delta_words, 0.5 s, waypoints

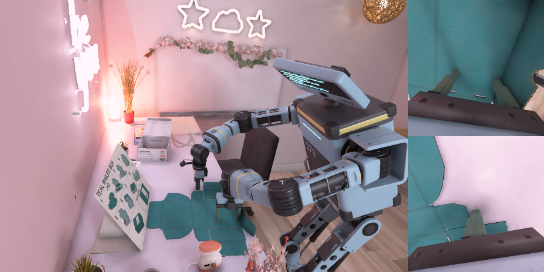R 9 827 1205, -1 100 0, -9 0 100, 0. L 148 824 978, 0 100 0, 100 0 9, 79. Base. Camera 839, 2 40 92, 100 -5 0

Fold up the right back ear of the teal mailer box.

R near 13 tipaway 0 L right 1 down 8 tipaway 0 open 1 B500499500
